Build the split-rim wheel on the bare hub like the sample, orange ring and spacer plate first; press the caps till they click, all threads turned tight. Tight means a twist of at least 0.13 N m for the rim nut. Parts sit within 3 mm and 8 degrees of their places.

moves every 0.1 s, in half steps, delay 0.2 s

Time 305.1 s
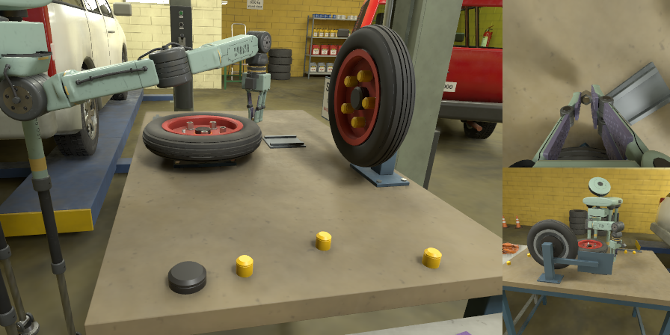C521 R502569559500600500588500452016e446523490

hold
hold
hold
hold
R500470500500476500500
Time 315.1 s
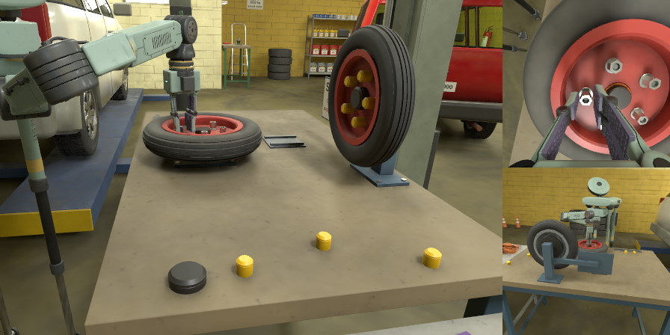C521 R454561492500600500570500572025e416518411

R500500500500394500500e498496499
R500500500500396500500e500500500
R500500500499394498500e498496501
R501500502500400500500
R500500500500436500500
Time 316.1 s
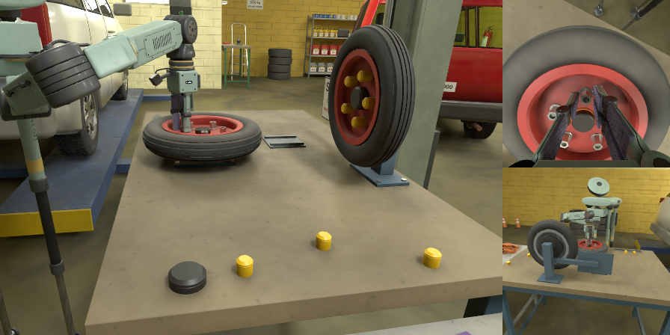C521 R454561492500600500442500582025e417520411

hold
hold
hold
hold
R500500500500508500493
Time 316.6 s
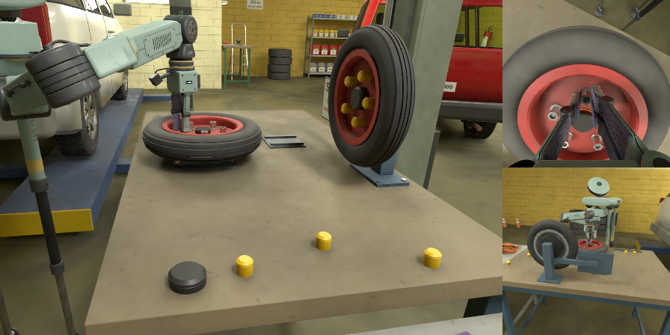C521 R454561491500600500442500582017e417520411

R500500500500544500504e490474501
R500500500500584500500
R500500500500602500500
R500500500500606500500
R501500502500608500500e488472503
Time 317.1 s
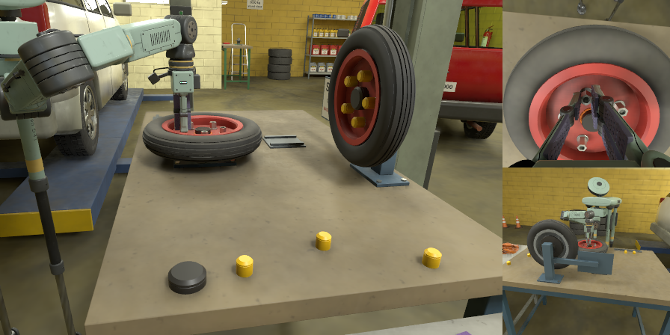C521 R454561491500600500481500598016e415515411

R501500502500608500500e494486502
R501500502501608502500e500498500
R501500502501604502500e500498500
R501500502500604500500e500500500
R501500502500608500500e498496501
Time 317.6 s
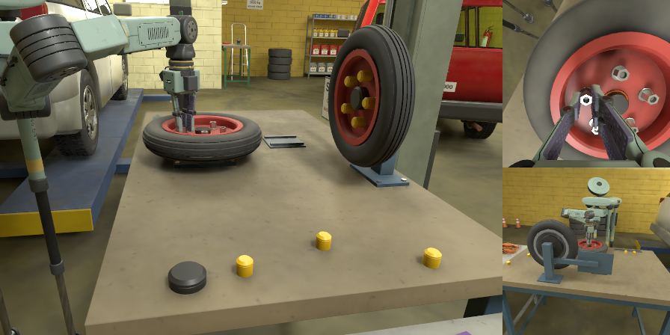C521 R454561491500600500573500568016e412509411

R501500502500608500500e506510500
R501500502500606500500e500500500
R501500502502608499500e502504499
R501500502500608500500e498496501
R501500502500606500500e502502499
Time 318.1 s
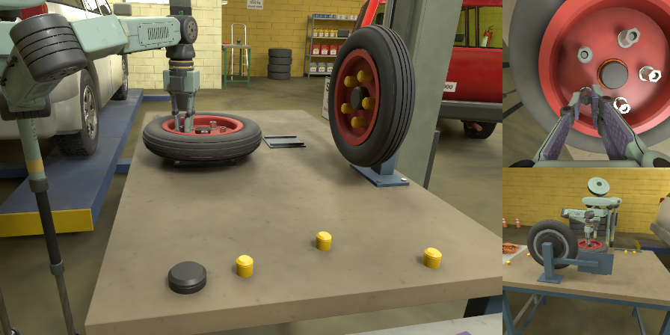C521 R453561491500600500597500475016e412509412

R501500502502606499500e500502500
R501500502502606499500e502506499
R501500502500604500500e500500500
R501500502500606500500e502502499
R501500502500606500500e498496501
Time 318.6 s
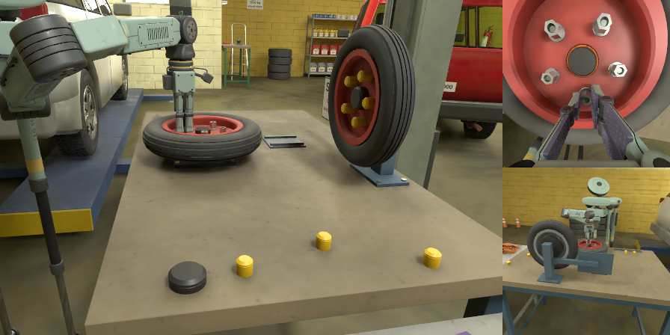C521 R453561491500600500531500405016e412509411

R501500502500608500500e500500500
R501500502500608500500e504508499
R501500502502606499500e502504499
R501500502502606499500e499500498
R500500500500606500500e498496501
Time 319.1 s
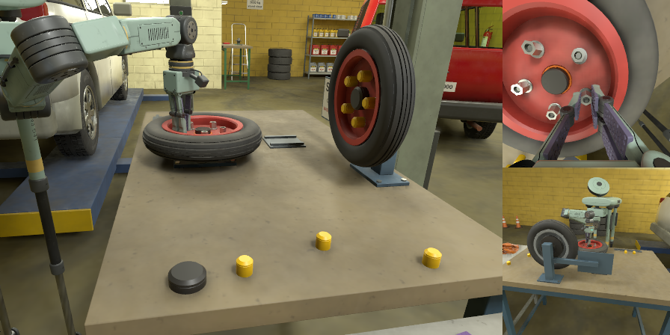C521 R453561492500600500436500423016e412509411

R500500500500598500500
R500500500500560500500
R500500500500520500500
hold
hold
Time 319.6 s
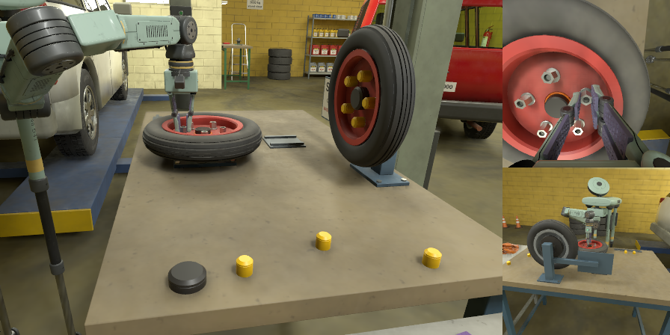C521 R453561492500600500401500489016e411506412

R500500500500500500510
R500500500500500500508
hold
hold
hold
hold
